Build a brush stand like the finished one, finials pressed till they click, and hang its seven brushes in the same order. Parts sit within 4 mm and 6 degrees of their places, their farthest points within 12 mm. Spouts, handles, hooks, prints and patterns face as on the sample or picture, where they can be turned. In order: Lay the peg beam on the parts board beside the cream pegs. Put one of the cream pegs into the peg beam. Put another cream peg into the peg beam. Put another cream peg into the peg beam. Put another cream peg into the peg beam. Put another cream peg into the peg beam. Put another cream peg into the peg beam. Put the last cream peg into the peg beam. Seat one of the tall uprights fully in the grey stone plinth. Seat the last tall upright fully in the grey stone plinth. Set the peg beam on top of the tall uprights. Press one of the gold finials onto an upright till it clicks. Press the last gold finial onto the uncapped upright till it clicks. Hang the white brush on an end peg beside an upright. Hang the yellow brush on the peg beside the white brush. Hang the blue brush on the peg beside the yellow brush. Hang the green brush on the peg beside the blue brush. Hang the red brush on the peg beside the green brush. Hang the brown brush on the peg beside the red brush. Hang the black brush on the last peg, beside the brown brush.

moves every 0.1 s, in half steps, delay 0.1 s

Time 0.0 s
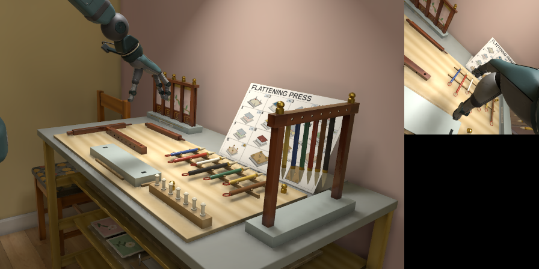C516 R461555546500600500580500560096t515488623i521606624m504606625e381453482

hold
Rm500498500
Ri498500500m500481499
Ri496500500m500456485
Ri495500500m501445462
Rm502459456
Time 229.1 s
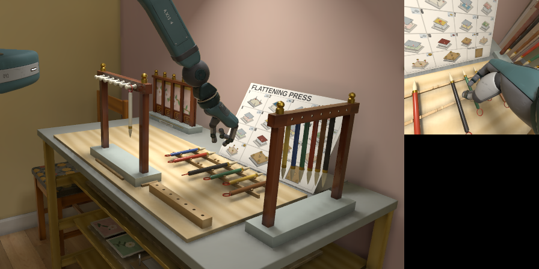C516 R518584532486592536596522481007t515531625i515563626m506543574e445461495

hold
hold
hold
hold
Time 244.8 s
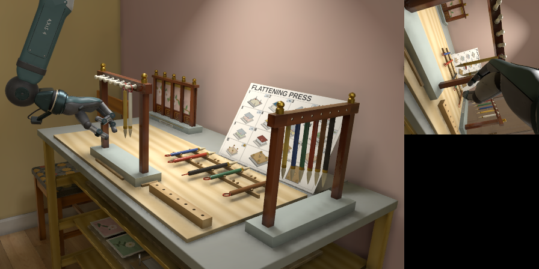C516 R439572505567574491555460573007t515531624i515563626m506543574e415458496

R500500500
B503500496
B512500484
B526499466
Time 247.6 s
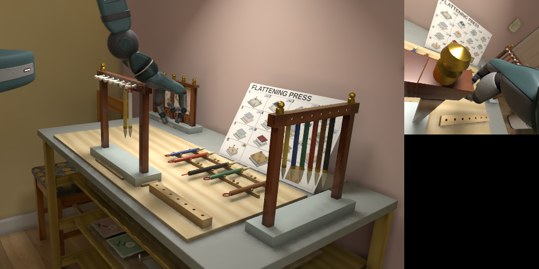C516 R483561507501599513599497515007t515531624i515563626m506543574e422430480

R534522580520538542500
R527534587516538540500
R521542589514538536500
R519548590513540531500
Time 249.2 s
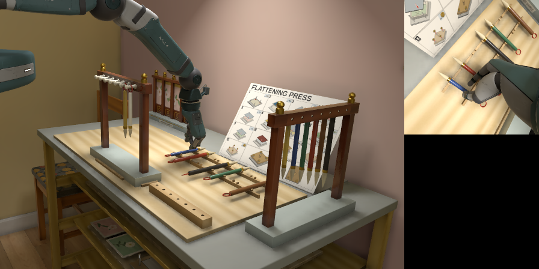C516 R495599571471579553547560436007t515531624i515563626m506543574e436487515

hold
R500504500
hold
hold
hold
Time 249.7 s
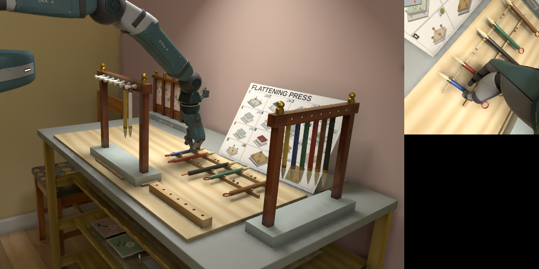C516 R494601571471579553547560436007t515531624i515563626m506543574e436490516

R500512502
R497526508
R493528511
R493520511500498498500
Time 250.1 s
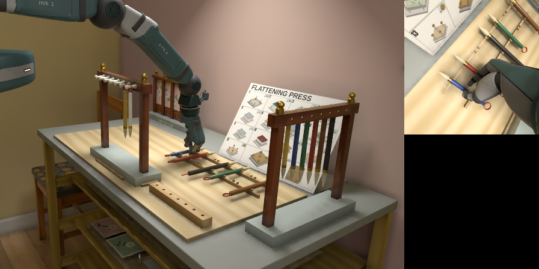C516 R494605572471579553547560436007t515531624i515563626m506543574e436493516

R495510506
R498508502t500505500i500495500
R500504502500500500500
R500504502t500505500i500494500
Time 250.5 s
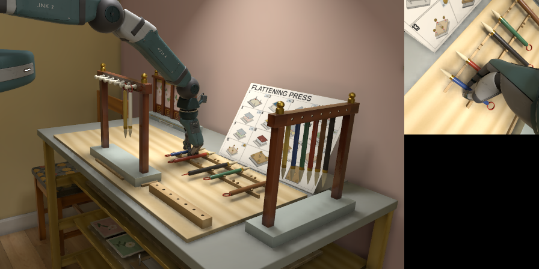C516 R493607573471579553548560437004t515533625i515561626m506543573e436495517

Rt500505500i501494500
Rt501503499i501496499
Rt501508497i501492497m500501498
Rt502513495i502489495m500500497
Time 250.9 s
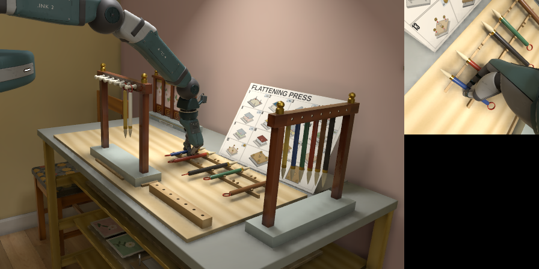C516 R493607574471579553548560437001t515534625i516558626m506543573e436496517

Rm500500497
Rt501513496i502488496m500500497
R500496500m500500497
R500482500m500500497
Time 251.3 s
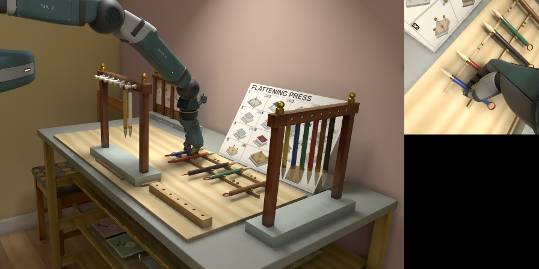C516 R493607574471579553548560437000t515536624i516557625m506543570e436496517

R498460500500498500500
R494430497502490496500m500500497
R488404495505480490500
R481388494508466485500
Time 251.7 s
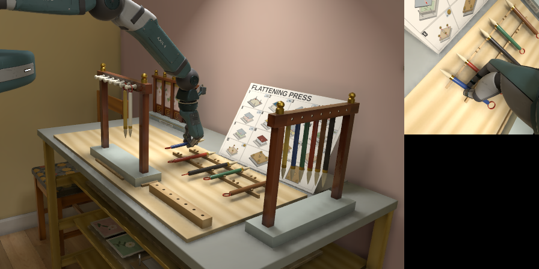C516 R493597573470579553552560440000t515536624i516557626m506544566e435487517

R473386491506454481500m500501497
R469392491506448477500
R467398491505448474500
R465400492503446472500
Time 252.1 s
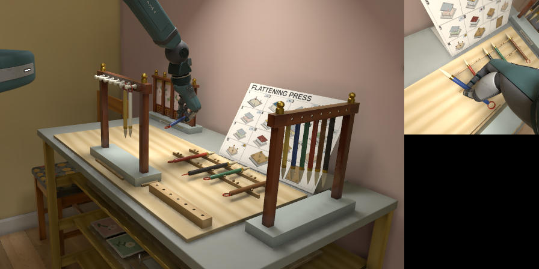C516 R487574571466582547577553464000t515536624i516557626m506545563e430461513

R465402492501446472500
R465406492499446470500
R465408492499448468500
R463408492497448466500
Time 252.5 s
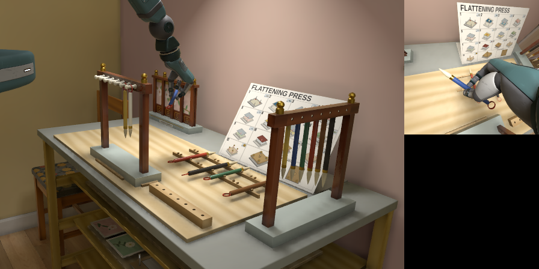C516 R480554569469588535594534498000t515536624i516557626m506545563e420441507

R463410492495448465500
R463416492494448463500
R463424492494450461500
R467436491494454463500
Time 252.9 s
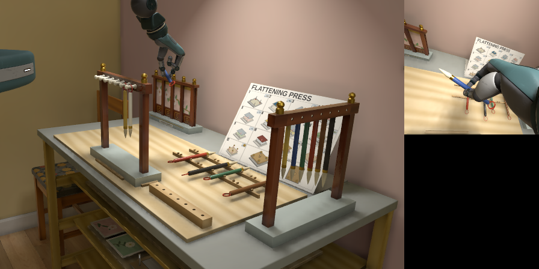C516 R473536566483596523594509533000t515536624i516557626m506545563e408427498

R471448491491462467500
R479464494492470475500
R486480497496480481500
R492490499497488488500
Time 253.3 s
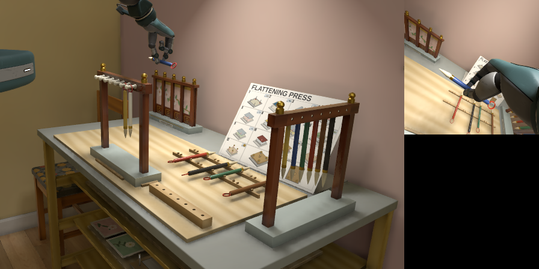C516 R469527564500599516583492556000t515536624i516557626m506545563e399420492

R494496497499492494500
hold
R498498500500498500500
hold
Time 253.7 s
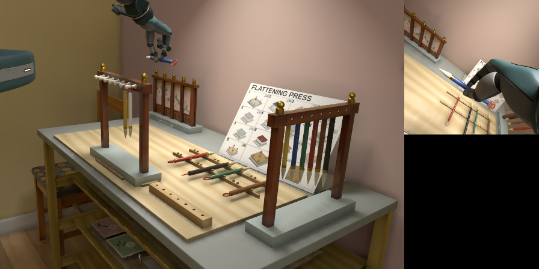C516 R468526563503599515580488559000t515536624i516557626m506545563e398419490

R500500500500500500500
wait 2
B497500498
B488500493
B475500484
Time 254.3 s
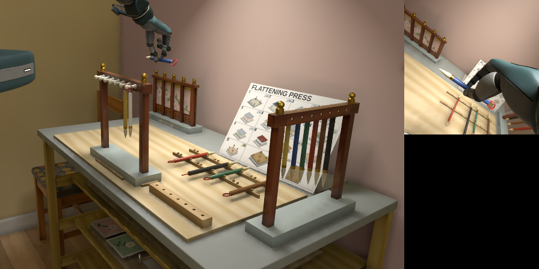C516 R468526564503599515579488560000t515536624i516557626m506545563e397419491

B462501472
R496496498 B451502462
B442503458
B436503456
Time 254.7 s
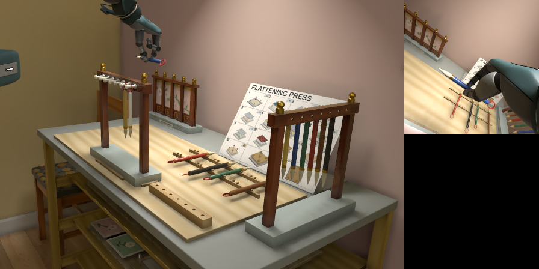C516 R459526559504599514582488555000t515536624i516557626m506545563e385419489

B434504455
R498500500 B434504456
B437504459
B444503465
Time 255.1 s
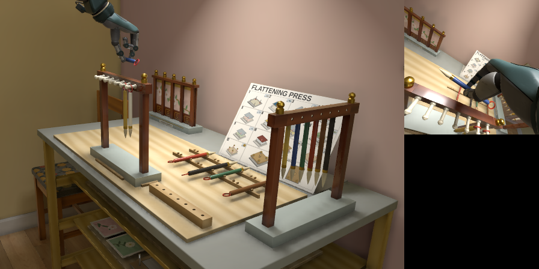C516 R442526548506599514589488545000t515536624i516557626m506545563e361419488

B453503471
B464502479
B476502487
R502502500
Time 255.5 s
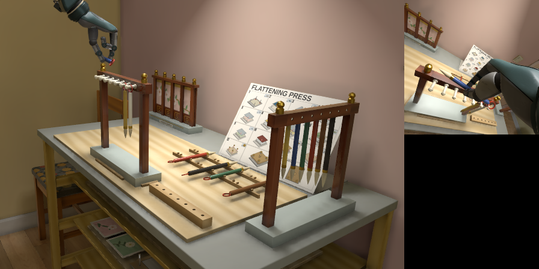C516 R429526542507599513592488537000t515536624i516557626m506545563e343419490

Rt503512496
hold
hold
hold
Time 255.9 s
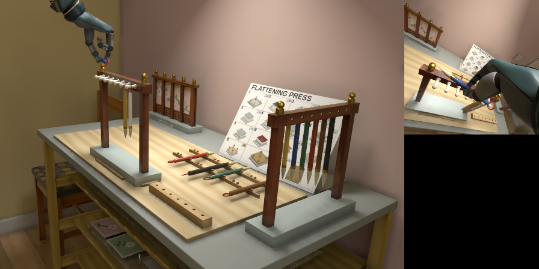C516 R428526542507599513593488536000t516536624i516557626m506545563e340419490

R494502495496496496500 B500500500
R493506489493490489500
R486512480486480478500
R479518474481472470500
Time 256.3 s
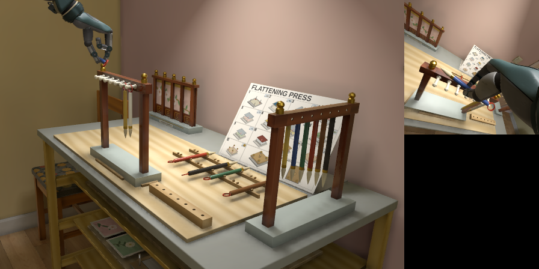C516 R427527541510599511591486540000t516536624i516557626m506545563e340418490

R477528471476468463500
R483536472472466459500
R489544475470468457500
R494548477470470457500
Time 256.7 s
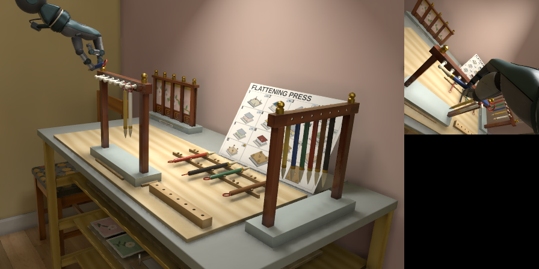C516 R424532535534594500574473561000t516536624i516557626m506545563e340418490

R498552480468472455500t501512496
R502554482466474454500
R504556484466476454500
R506556484465480452500
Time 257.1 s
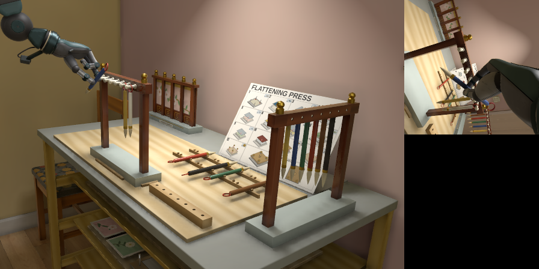C516 R424542530562577490550470581000t516536624i516557626m506545563e350425495

R508558483465482450500
R510556485465484450500
R510556485463488452500
R511556487463490452500
